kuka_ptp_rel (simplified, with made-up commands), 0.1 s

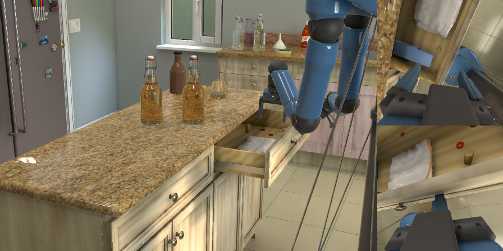R joints 65 0 84 40 -84 -70, 359 -482 788, 60 24 -77, 9 -97 -23, 0. L joints -47 10 112 1 -111 -27, 371 -101 957, 12 -16 -98, -96 -27 -7, 94. Torso joints 724. Base. Camera -419 1956 1579, 48 -82 -29, -86 -51 0

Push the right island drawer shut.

R: PTP_REL {A1 -2.76, A2 1.10, A3 -2.36, A4 2.02, A5 3.89, A6 0.41}
R: GRIP(0.3)
L: PTP_REL {A1 0.06, A2 0.04, A3 -0.09, A4 0.04, A5 0.03, A6 -0.04}
L: GRIP(94.0)
